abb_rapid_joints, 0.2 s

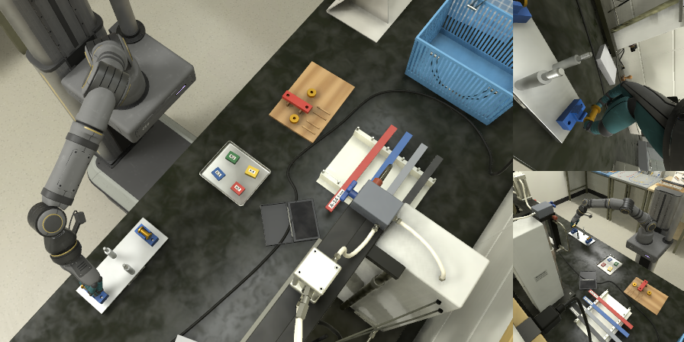R joints 27 45 -49 73 73 52 -101, 429 -468 37, 0 -38 -92, 100 -1 0, 17, tips 13 19 104, 13 59 105, 5 37 53. Torso joints 519. Base. Camera 846 -369 1222, -23 29 -93, 79 62 0
MoveAbsJ [27.0,45.1,-48.9,73.4,72.8,51.6,-100.7], vmax, fine, tool0;
g_MoveTo 16.6;
Set_thumb [12.8,19.0,104.4];
Set_index [12.9,58.8,105.1];
Set_middle [5.5,37.4,52.8];
Set_torso [518.8];
Set_base [0.0,0.0,0.0];

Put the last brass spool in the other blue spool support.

MoveAbsJ [26.9,45.0,-48.8,73.7,73.0,51.2,-101.0], vmax, fine, tool0;
g_MoveTo 1.8;
Set_thumb [13.6,28.6,102.5];
Set_index [13.9,49.7,103.1];
Set_middle [5.5,36.9,53.2];
Set_base [0.0,-0.1,0.0];
